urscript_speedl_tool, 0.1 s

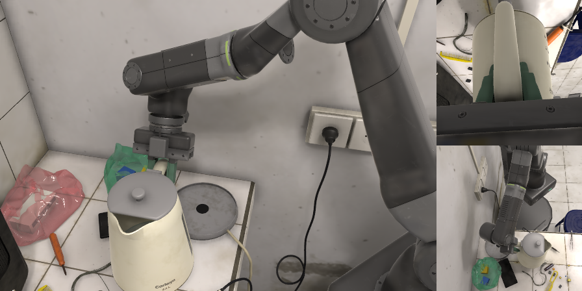R -107 596 576, -10 88 -47, 98 0 -21, 24. Camera 789, 1 64 77, 100 -2 0

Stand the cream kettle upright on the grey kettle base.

speedl(in_tool([0.044, 0.053, -0.038, 0.26, -0.05, 0.46]), a=5)
rq_move(254)
